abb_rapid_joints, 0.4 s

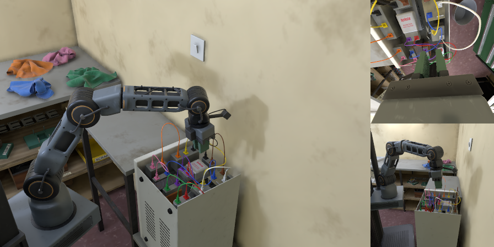R joints 49 26 70 4 78 -29, 422 -388 229, 13 -4 -99, -34 -94 -1, 18. Torso joints 443. Camera -425 -899 968, 69 47 -55, 57 -82 1
MoveAbsJ [48.5,26.0,69.6,4.4,77.7,-29.2], vmax, fine, tool0;
g_MoveTo 18.1;
Set_torso [443.4];

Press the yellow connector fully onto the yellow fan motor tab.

MoveAbsJ [52.6,1.8,98.8,11.7,63.8,-35.9], vmax, fine, tool0;
g_MoveTo 70.4;
